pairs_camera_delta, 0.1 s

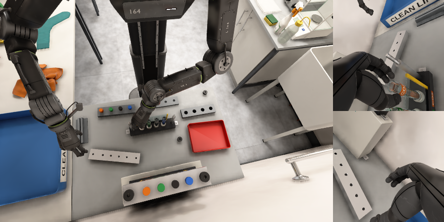R -344 130 608, -7 36 93, 36 88 -31, 66, tips 12 0 104, 20 78 106, 5 78 105, -8 34 56, -18 33 50. L -125 52 709, -4 39 92, 65 -69 32, 28, tips 13 -19 104, 20 -59 105, 6 -60 105, -8 -35 53, -18 -32 48. Base. Camera 829, 8 -36 -93

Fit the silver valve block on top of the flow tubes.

R: position x=+22 y=+19 z=+20 rotation rx=-0.3 ry=+1.6 rz=+5.3 thumb thumb_x=+0 thumb_y=+0 thumb_z=+0 index index_x=+0 index_y=+0 index_z=+0 middle middle_x=+0 middle_y=+0 middle_z=+0 ring ring_x=+0 ring_y=+0 ring_z=+0 little little_x=+1 little_y=+0 little_z=-1 | L: position x=+18 y=-12 z=-31 rotation rx=+0.5 ry=-1.9 rz=-3.6 grip=+1 thumb thumb_x=+0 thumb_y=+0 thumb_z=+0 index index_x=+0 index_y=+0 index_z=+0 middle middle_x=+0 middle_y=+0 middle_z=+0 ring ring_x=+0 ring_y=+0 ring_z=+1 little little_x=+0 little_y=+0 little_z=+1 | base forward=+0 left=+0 turn_left=+0.0
